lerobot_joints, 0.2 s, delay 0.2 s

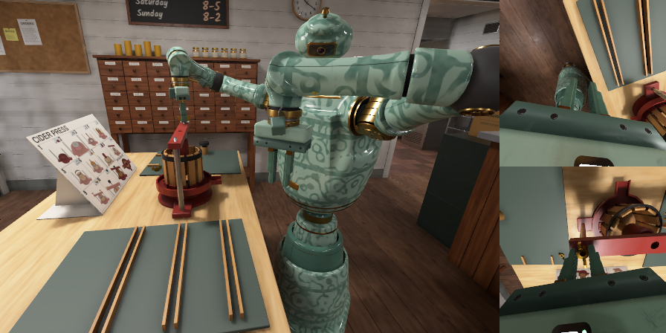R joints 121 61 -92 103 -123 133 8, 455 -329 273, -1 0 -100, 22 98 0, 21. L joints 131 55 -110 119 -104 106 -121, 416 242 228, 1 0 -100, 53 -85 0, 22. Torso joints 298. Base. Camera 726 628 442, -48 -80 -36, -86 51 2
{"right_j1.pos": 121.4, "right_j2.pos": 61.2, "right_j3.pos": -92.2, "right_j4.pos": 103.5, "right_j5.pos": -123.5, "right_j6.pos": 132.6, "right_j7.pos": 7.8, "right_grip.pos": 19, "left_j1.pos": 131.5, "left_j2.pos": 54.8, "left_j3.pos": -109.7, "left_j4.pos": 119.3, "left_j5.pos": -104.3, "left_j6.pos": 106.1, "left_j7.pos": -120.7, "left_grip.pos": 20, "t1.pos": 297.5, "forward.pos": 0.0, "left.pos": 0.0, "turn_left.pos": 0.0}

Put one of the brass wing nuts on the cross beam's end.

{"right_j1.pos": 115.6, "right_j2.pos": 61.4, "right_j3.pos": -85.1, "right_j4.pos": 103.5, "right_j5.pos": -128.1, "right_j6.pos": 136.6, "right_j7.pos": 53.5, "right_grip.pos": 0, "left_j1.pos": 131.5, "left_j2.pos": 54.8, "left_j3.pos": -109.7, "left_j4.pos": 119.3, "left_j5.pos": -104.2, "left_j6.pos": 106.1, "left_j7.pos": -120.7, "left_grip.pos": 20, "t1.pos": 297.5, "forward.pos": 0.0, "left.pos": 0.0, "turn_left.pos": 0.0}
